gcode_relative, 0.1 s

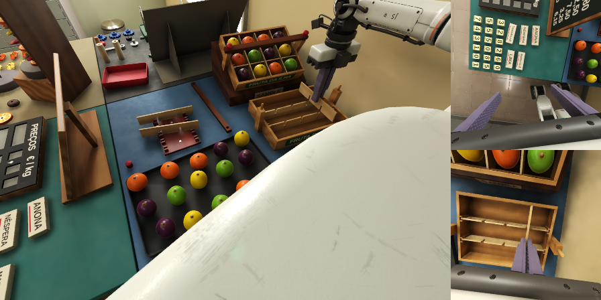R 338 -643 82, -5 2 -100, -37 -93 0, 3. L 364 249 279, 0 0 -100, 0 -100 0, 128. Base. Head -42 52. Camera 126 -50 511, 46 -41 -79, -67 -74 0

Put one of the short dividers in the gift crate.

T1 G91 G1 X0.9 Y-0.3 Z-1.9 A0.0 B0.0 C0.0 S0.0
